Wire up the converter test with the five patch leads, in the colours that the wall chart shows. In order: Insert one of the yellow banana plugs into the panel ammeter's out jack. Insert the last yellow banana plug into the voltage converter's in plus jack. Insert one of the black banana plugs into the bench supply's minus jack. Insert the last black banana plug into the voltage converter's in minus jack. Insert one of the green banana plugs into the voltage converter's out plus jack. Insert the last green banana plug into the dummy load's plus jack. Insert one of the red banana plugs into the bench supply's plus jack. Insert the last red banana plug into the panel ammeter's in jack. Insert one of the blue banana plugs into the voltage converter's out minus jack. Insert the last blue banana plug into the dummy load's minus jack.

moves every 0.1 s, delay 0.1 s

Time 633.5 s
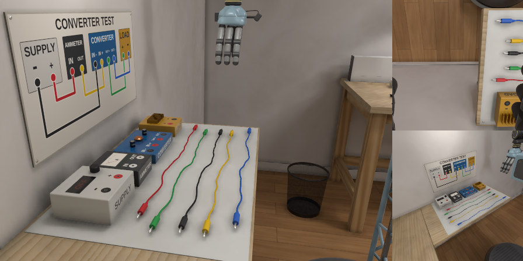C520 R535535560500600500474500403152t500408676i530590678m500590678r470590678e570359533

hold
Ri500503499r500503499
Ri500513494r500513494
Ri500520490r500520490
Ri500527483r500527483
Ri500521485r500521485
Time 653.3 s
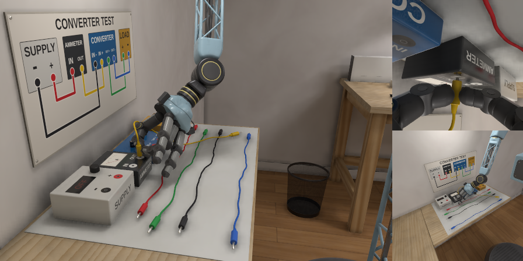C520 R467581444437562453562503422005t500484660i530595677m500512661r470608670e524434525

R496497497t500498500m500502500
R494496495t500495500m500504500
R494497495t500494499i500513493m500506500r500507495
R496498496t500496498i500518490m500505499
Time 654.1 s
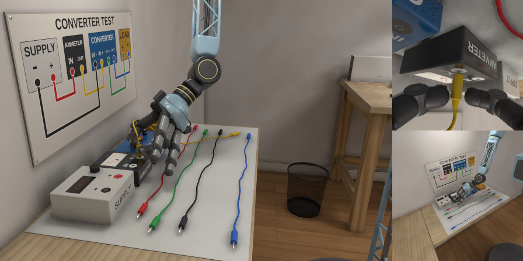C520 R465580442437562453562503422017t500478658i530616664m500518660r470613667e522433523

hold
R500500500t500499500m500495500
Rt500502498m500494497
Rt500510494i500499500m500483490r500499501
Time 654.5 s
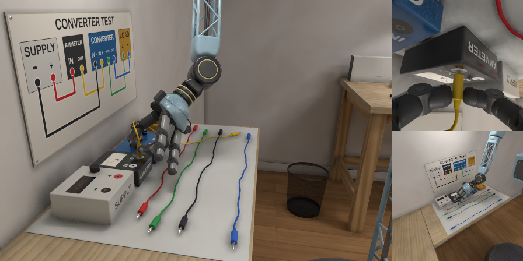C520 R465580442437562453562503422010t500482658i530622660m500515661r470622660e523433523

Rt500517490i500496504m500475483r500495504
Rt500518489i500493506m500473481r500492506
Ri500493505r500491507
Rt500517490i500493505m500473482r500492506
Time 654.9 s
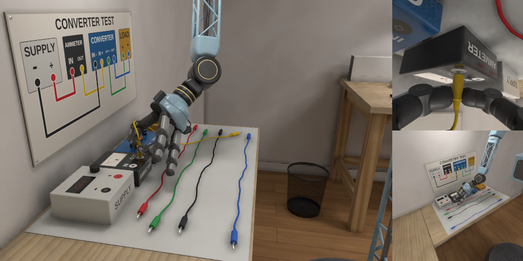C520 R465580442437562453562503422006t500484657i530617664m500513659r470617664e522433523

R500500501i500493504r500492505
R500501501i500493504r500495503
Ri500493504r500496502
R500503500i500492504r500494503
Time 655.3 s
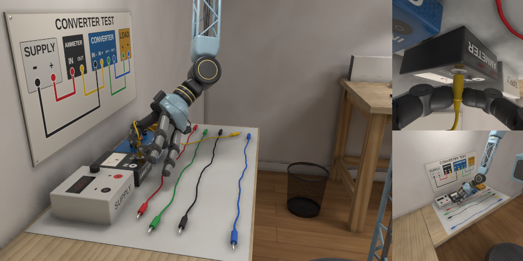C520 R465580442437562453562503422006t500484656i530607670m500513659r470607671e523433523

R500504500
R500506500i500494503r500494503
R500507501i500494503r500494503
R501508501
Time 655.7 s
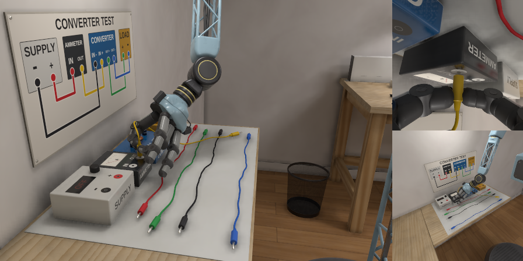C520 R464580442437561453562503422006t500484656i530600674m500513659r470602673e522434523

R501509501r500496502
R500509500
R500508501
R500508501
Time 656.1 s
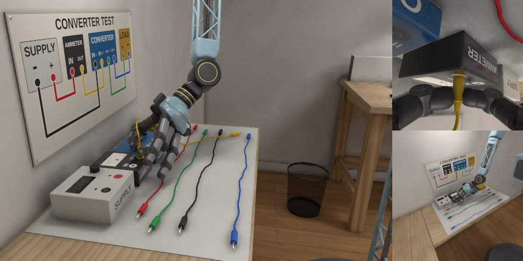C520 R464582442437561453562503422005t500485655i530595676m500513659r470596676e522435523

hold
hold
R500504500
R500500500t500512494m500478488e501499502
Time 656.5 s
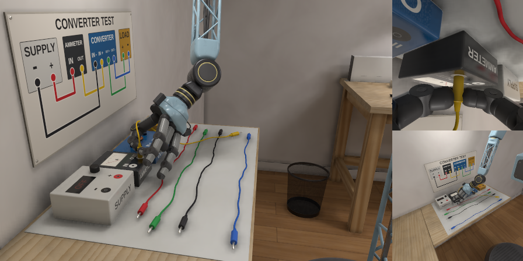C520 R464582442437562453562503422005t500485655i530595676m500513658r470595676e522435523

Rt500504498m500492497e501500502
R499500499t500500499m500499500
Rt500500499m500499499
Rt500500499m500500499
